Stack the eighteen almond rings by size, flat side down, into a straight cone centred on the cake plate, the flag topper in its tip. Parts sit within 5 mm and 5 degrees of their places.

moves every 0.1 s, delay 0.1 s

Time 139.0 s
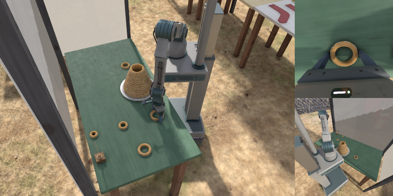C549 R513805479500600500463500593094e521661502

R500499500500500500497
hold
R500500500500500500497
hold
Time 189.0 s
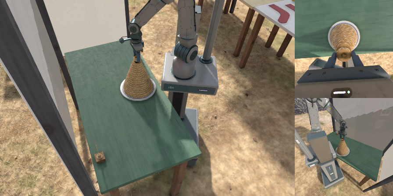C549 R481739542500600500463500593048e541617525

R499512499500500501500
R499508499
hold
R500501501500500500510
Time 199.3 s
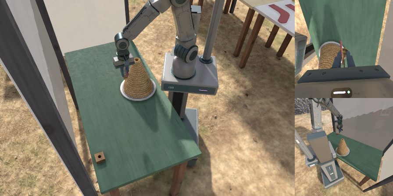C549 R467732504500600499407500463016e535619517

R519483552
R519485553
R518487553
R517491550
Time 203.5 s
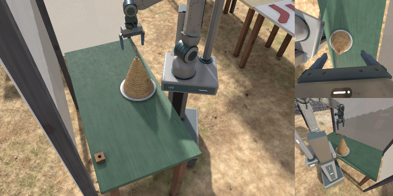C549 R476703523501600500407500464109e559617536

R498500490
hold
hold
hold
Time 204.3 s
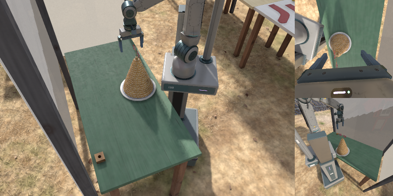C549 R476703520501600499407500464109e558616535

hold
hold
hold
hold
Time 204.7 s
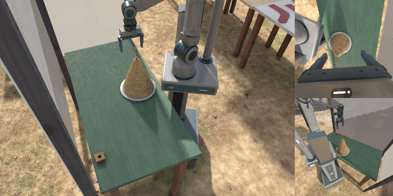C549 R476703520501600499407500464109e558616535

done
